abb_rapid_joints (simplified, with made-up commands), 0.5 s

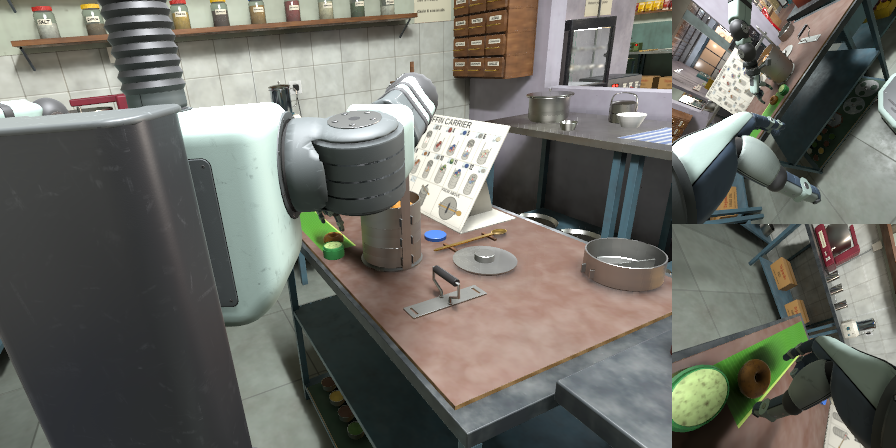R joints 99 18 54 75 26 4 -77, 635 -73 849, 16 -15 -98, 71 71 0, 47, tips 12 -1 104, 12 80 105, 6 37 62, -8 34 55. L joints 136 74 46 106 53 -33 -117, 438 310 970, 0 -2 -100, -38 92 -2, 81, tips 13 10 103, 20 -89 104, 5 -89 105, -8 -34 56. Torso joints 719. Base. Camera -398 -259 1268, 91 16 -37, 13 -99 -9
T_ROB_R: MoveAbsJ [99.4,17.7,53.7,74.6,26.4,4.3,-76.6], v10, fine, tool0;
T_ROB_R: g_MoveTo 46.8;
T_ROB_R: Set_thumb [12.4,-1.3,104.3];
T_ROB_R: Set_index [12.5,79.6,105.5];
T_ROB_R: Set_middle [5.5,36.6,62.4];
T_ROB_R: Set_ring [-8.1,34.2,55.3];
T_ROB_L: MoveAbsJ [135.6,73.6,45.9,105.6,52.9,-33.0,-116.6], v10, fine, tool0;
T_ROB_L: g_MoveTo 80.6;
T_ROB_L: Set_thumb [12.8,10.3,103.0];
T_ROB_L: Set_index [19.9,-88.8,104.4];
T_ROB_L: Set_middle [5.3,-89.4,105.2];
T_ROB_L: Set_ring [-8.1,-33.5,55.5];
Set_torso [718.6];
Set_base [0.0,0.0,0.0];

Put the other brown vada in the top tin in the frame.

T_ROB_R: MoveAbsJ [95.4,15.8,52.2,70.5,23.2,4.4,-77.7], v80, fine, tool0;
T_ROB_R: g_MoveTo 46.6;
T_ROB_R: Set_thumb [12.4,-1.2,104.4];
T_ROB_R: Set_index [12.0,79.2,105.4];
T_ROB_R: Set_middle [4.7,36.6,61.8];
T_ROB_R: Set_ring [-8.2,34.3,54.5];
T_ROB_L: Set_thumb [13.0,10.8,103.2];
T_ROB_L: Set_index [19.9,-89.0,104.7];
T_ROB_L: Set_middle [5.4,-90.0,105.1];
T_ROB_L: Set_ring [-8.1,-33.5,55.6];
Set_base [0.2,0.1,0.0];
